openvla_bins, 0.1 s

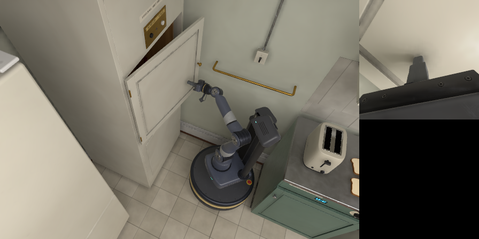R 68 -261 1662, -79 -37 48, -59 26 -77, 0. Camera 1389, 1 -57 -82

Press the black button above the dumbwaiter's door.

119 123 131 128 127 128 1
